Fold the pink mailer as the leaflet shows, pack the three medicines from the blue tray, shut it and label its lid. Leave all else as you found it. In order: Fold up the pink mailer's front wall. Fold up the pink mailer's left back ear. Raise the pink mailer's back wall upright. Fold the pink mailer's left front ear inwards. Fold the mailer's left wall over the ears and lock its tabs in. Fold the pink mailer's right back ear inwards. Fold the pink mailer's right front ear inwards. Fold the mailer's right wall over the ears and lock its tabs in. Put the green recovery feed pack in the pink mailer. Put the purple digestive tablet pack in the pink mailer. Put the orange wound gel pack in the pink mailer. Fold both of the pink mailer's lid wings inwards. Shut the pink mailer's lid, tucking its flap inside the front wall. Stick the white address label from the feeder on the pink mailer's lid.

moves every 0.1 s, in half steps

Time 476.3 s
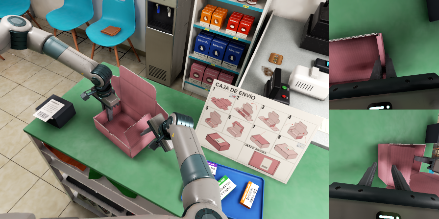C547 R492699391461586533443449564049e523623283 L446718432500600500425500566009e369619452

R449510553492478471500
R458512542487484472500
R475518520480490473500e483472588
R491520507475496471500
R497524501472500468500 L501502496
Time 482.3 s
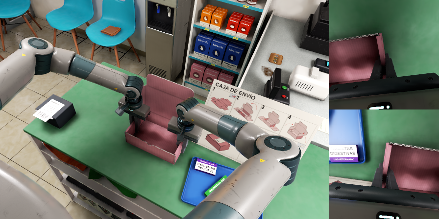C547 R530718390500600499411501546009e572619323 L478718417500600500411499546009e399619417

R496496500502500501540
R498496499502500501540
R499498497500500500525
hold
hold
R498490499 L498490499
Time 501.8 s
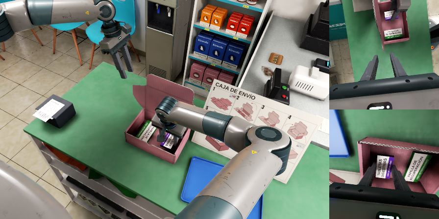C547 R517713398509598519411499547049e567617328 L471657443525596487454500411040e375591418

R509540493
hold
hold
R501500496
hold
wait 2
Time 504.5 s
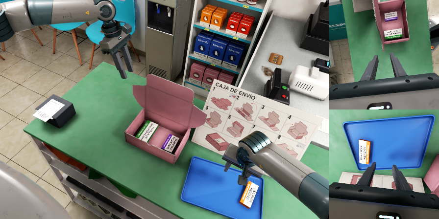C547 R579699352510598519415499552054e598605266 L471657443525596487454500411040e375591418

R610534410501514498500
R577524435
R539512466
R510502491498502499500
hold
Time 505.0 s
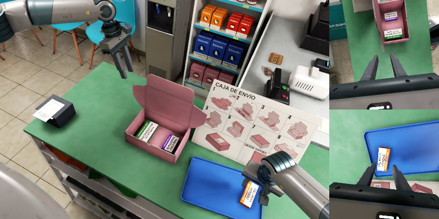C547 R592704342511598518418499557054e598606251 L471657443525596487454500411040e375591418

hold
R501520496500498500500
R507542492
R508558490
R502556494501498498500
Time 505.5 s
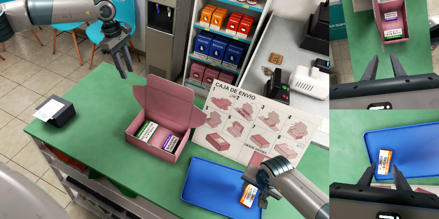C547 R593711341511598518417499556054e598609252 L471657443525596487454500411040e375591418

R498548499
R496540500
R496524499500500500500
hold
hold
hold
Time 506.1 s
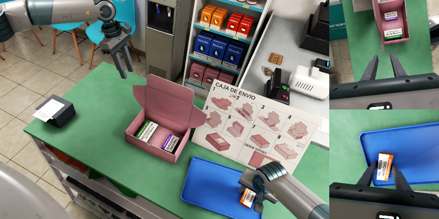C547 R593717341511598518417500556054e598612254 L471657443525596487454500411040e375591418

hold
R498498499500500500482
hold
hold
hold
R496484500
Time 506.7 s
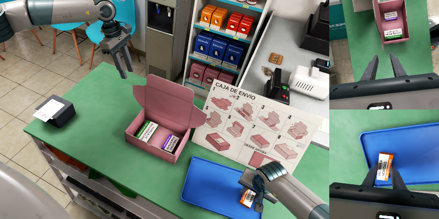C547 R593717341511598518417500556039e598612254 L471657443525596487454500411040e375591418

R493458502
R474438518500498500500e502474511
R443432542500494500500e500476543
R412438567500492500500e498480577
R395442582500490500500e494484598
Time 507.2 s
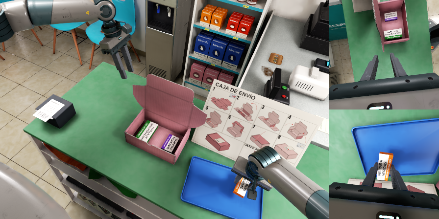C547 R583705349511598518415499553039e598608259 L471657443525596487454500411040e375591418

R389444586500490500500e489480612
R388446585500490500500
R386452582500490500500
R385460580500492500500
R383472579
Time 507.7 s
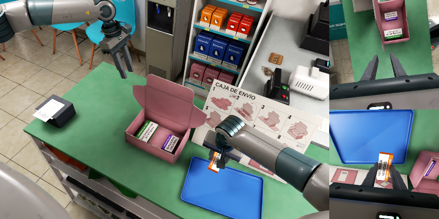C547 R561696366510598519412500547039e595604283 L471657443525596487454500411040e375591418

R381484580
R378492581e446506627
R376496581e437502628
R376496581
R375498578
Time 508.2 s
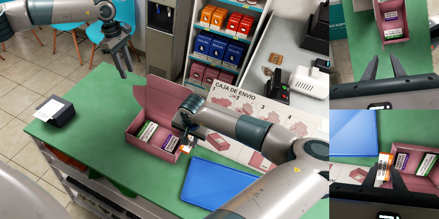C547 R532694386510598518412500547039e583604311 L471658443525596487454500411040e375591418

R377498579
R380498578502498501500
R390516573
R409546563
R437570546
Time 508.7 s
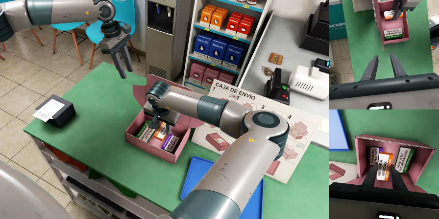C547 R508699402510598518411500546039e564608333 L471657443525596487454500411040e375591418

R467578524
R491572507
R501562498
R501552496
R501544496
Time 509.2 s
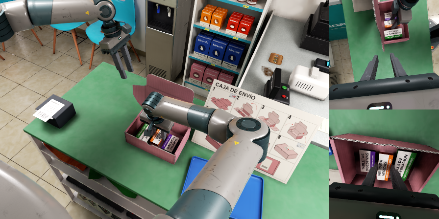C547 R506714405509598519411500546039e558619337 L471657443525596487454500411040e375591418

R499532497
R499516497
hold
R501500496
hold
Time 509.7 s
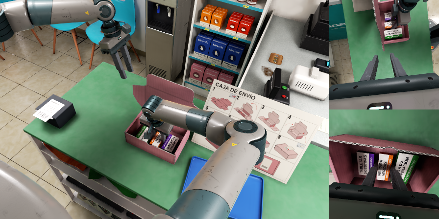C547 R506717405509598519411500546039e557621337 L471657443525596487454500411040e375591418

hold
hold
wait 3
R501498496500500500510
R501498496500500500505
hold
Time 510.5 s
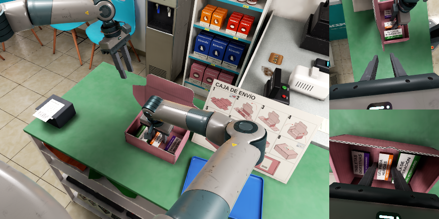C547 R506717405509598519411500546045e558621337 L471657443525596487454500411040e375591418

hold
R501480498
R501446498
R501408487500504500500
R502382468499510502500e526426489
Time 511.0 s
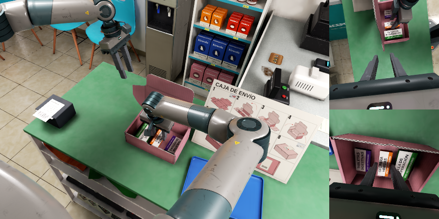C547 R506712405509598519411500546044e559617336 L471657443525596487454500411040e375591418

R514374452499522504500e537422476
R536374447498538506500e546424464
R562384447497552507500e551434451
R583394451496564509500
R598398452496570511500
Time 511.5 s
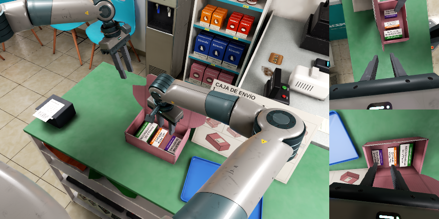C547 R514684395510598515428497570044e569601328 L471657443525596487454500411040e375591418

R602402452496572511500
R600404457496572511500
R597412467496572511500
R586430488496574511500
R574456514496574511500
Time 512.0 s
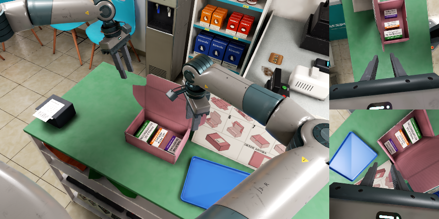C547 R536664387507599508476494597044e580592313 L471657443525596487454500411040e375591418

R561480537494572510500
R556492550495572509500e481498527
R554496555496572509500 L501516496
R555496558499572508500 L511542489
R537510549499558508500 L517574483500498500500
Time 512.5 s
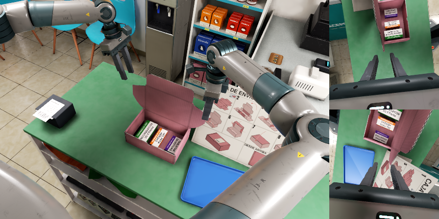C547 R549662398502600501531499595044e578591316 L471660443525596487454500411040e376592418

R507540533500536504500 L527596480
R482566519 L526606482
R469574514 L528604483
R473558509 L520582486
R483532504 L513546490
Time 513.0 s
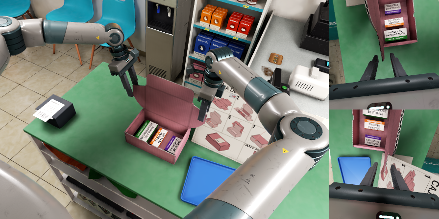C547 R547674403500600501546500589044e575598322 L477682440525596487455499411040e381603419

Le511506500
hold
hold
L499498497
R501500498500500500460 L498498499500500500460
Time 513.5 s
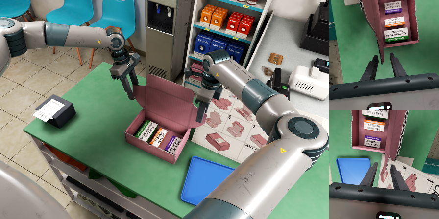C547 R546675403500600501546499589044e574599322 L478684439525596487455500411040e381604419

R500498500500500500460
R499498497500500500460 L499498497
R499498497500500500489
hold
hold
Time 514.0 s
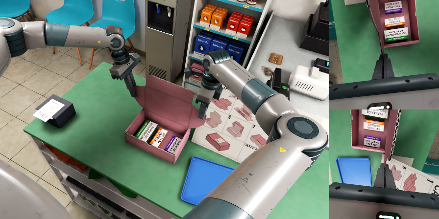C547 R547675404500600501546500589002e574599322 L478684439525596487455500411002e381604419

R496498494500510500500 L498498493500490500500
R492498488500530500500 L495498485500470500500
R487498484500548500500 L493498478500452500500
R486498482500558500500 L494498472500444500500
R483498483500560500500 L495498470498440499500
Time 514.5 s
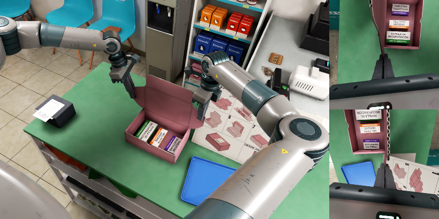C547 R545675402500600501565500576002e575599321 L477684437528596494477501403002e377602419

R482498485500560500500 L497498469497440501500
R482498486499562502500 L501498470497440501500
R479498488499562502500 L503498469497440501500e513482501
R479498488500562500500 L505498470500440500500
R477498487503560499500 L506498468501440498500
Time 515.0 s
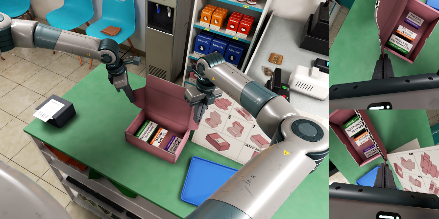C547 R541675399500600501592500539002e576598320 L476684431528596506522500402002e375598418

R475500488504560500500 L508500469503440497500
R475500488507560498500e501492498 L510502468504440495500
R475500488509560499500 L512502468505440493500
R474502490511560500500 L513502471505442493500
R473504492513560499500 L513504471508442490500
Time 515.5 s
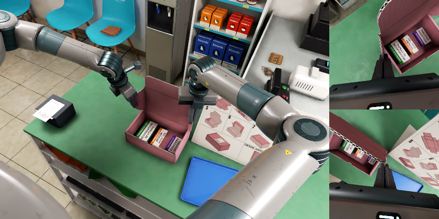C547 R536676397503600505600498495002e576597319 L479684425525594522563502422002e380598419

R474506490518558498500 L515508472509442488500
R473510487522554498500 L513512473515446484500
R472514483530550495500e508510490 L509516471521452480500e545536500
R473520476538540491500 L505522472529462475500
R476528469546526486500 L498530473537474471500
